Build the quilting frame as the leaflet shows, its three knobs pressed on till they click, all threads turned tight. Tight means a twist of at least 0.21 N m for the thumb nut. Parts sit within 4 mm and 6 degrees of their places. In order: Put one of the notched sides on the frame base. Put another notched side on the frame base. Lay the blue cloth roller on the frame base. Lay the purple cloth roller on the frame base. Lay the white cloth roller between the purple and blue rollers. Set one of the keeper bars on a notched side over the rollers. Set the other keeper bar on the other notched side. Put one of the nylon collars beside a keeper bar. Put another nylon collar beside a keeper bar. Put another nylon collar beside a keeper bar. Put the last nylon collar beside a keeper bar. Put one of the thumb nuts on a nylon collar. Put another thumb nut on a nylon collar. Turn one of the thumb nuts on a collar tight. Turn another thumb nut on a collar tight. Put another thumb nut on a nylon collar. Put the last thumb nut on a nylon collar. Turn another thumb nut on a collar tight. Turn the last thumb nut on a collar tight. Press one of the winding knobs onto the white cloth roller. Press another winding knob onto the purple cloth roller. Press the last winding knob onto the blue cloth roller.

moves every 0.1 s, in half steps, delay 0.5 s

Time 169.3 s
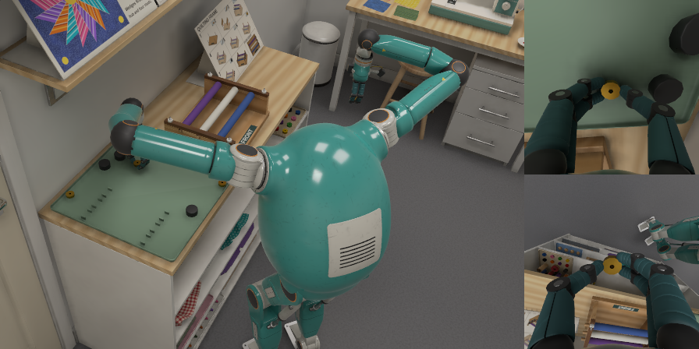C544 R610798658500600500492500400018t500481645i512515646m488517647e678748630 L419845609500600500415500553019t500519646i512482647m488483647e430759541

R461506517500438500500 L521428524500462500500
R456506517500432500500 L532434534500444500500
R455506518503430501500 L538446539500434500500e509480532
R453506517503430501500 L541452543500430500500e510478537
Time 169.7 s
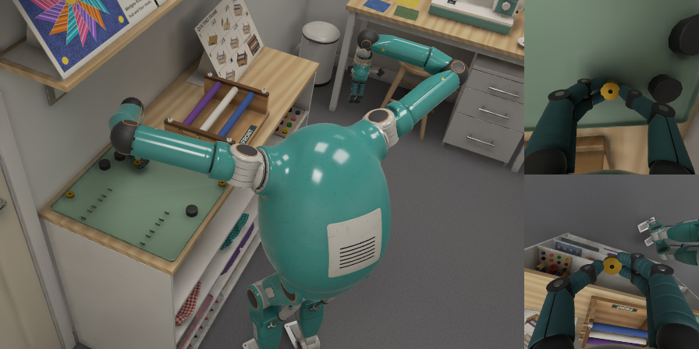C544 R608798659500600500500500400018t500481645i512515646m488517647e676749632 L419841609500600500415500552017t500518645i512483647m488484646e430757540

R455506518500430500500 L541452543500428500500e511480538
R455506518500430500500 L542452542500428500500e512482540
R456506517500430500500 L541454543500428500500e514482539
R455504516501430502500e458510531 L541454543500426500500
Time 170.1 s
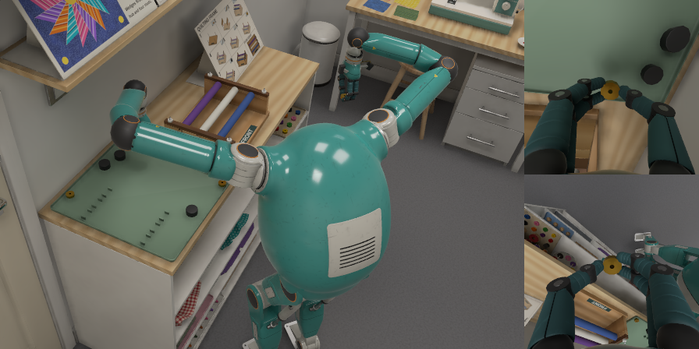C544 R599799663500600500546500411018t500481645i512515646m488517647e668752642 L425827615500600500403500522017t500518645i512483647m488484646e431752543

R456504517503432501500 L541452543500428500500
R455504518503432501500 L541454540500430500500
R455506518500430500500 L538460539500432500500
R456506517500430500500 L530482530500448500500
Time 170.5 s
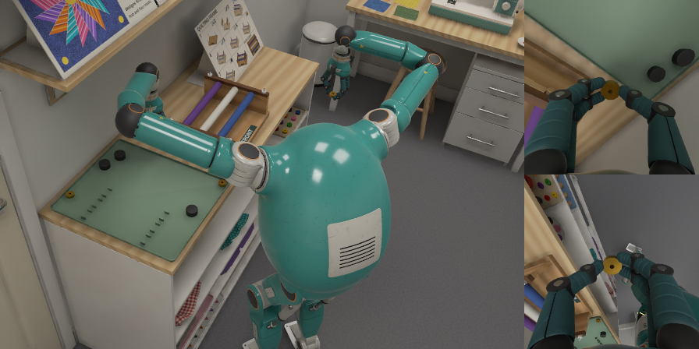C544 R589800667500600500584500446018t500481645i512515646m488517647e659756650 L433816624500600500405500470017t500518645i512483647m488484646e434748551

R455506516500430500500 L521504520500466500500
R453506517501430502500 L508510509500484500500
R453504517501430502500 L501504502502494499500
R456504517502430499500e452504515
